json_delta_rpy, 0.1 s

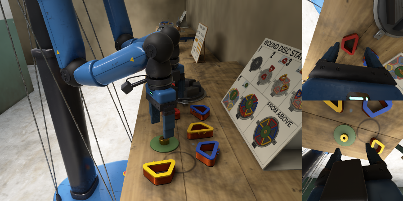R 403 -318 89, 0 1 -100, 57 -82 -1, 78. L 399 -78 76, 0 1 -100, 82 58 1, 78. Base. Camera 506 -865 420, -21 89 -41, 98 20 -6

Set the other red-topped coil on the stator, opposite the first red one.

{"right": {"position": {"x": 2.4, "y": -26.0, "z": -4.1}, "rotation": {"roll": 0.1, "pitch": -0.2, "yaw": -2.8}}, "left": {"position": {"x": -0.8, "y": -1.2, "z": -5.2}, "rotation": {"roll": -0.1, "pitch": -0.1, "yaw": -0.3}}}
